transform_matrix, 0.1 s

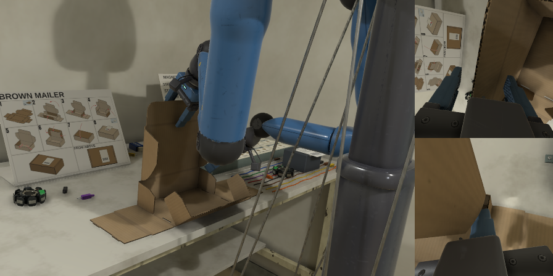R 434 -123 85, 63 26 -73, 38 -92 0, 0. L 482 3 260, 58 2 -81, -81 -3 -58, 70. Base. Camera -376 738 467, 68 -70 -23, -70 -71 9
right matrix: 0.675 0.383 0.631 0.434 0.280 -0.924 0.261 -0.123 0.682 0.001 -0.731 0.085; gripper: 0.000
left matrix: 0.035 -0.814 0.580 0.482 -0.999 -0.031 0.017 0.003 0.004 -0.580 -0.814 0.260; gripper: 0.070
base: 0.000 0.000 0.000

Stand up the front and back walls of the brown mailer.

right matrix: 0.688 0.383 0.616 0.436 0.285 -0.924 0.256 -0.123 0.667 0.000 -0.745 0.071
left matrix: 0.035 -0.816 0.577 0.487 -0.999 -0.031 0.018 0.002 0.003 -0.578 -0.816 0.257
